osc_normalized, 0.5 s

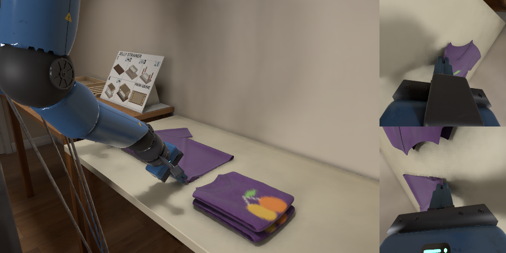R 342 -164 778, 64 -1 -76, -76 1 -64, 4. L 346 216 778, 64 -1 -77, 77 -1 64, 4. Base. Camera -163 -684 1199, 68 65 -34, 70 -72 1

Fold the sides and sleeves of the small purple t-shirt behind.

[0.000, 0.000, 0.022, 0.000, 0.000, 0.000, 0.62, 0.001, -0.001, 0.020, 0.000, 0.000, 0.000, 0.62, 0.000, 0.000, 0.000]
